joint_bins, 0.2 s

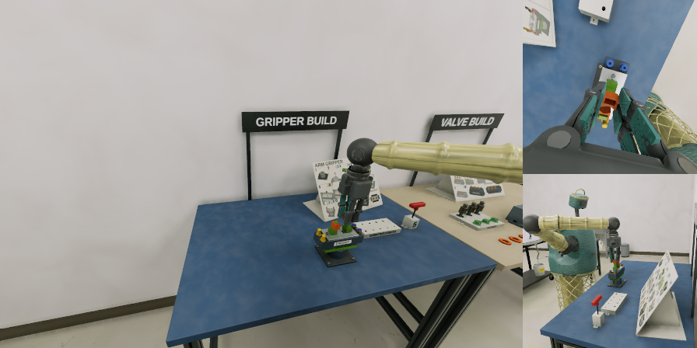R joints 141 56 48 112 -65 -84 -55, 649 -329 184, 0 0 -100, -99 -17 0, 23. Torso joints 525. Base. Camera 142 -4 560, 92 -3 -39, -3 -100 0

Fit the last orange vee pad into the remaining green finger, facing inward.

128 128 128 128 128 128 128 1 128 128 128 128
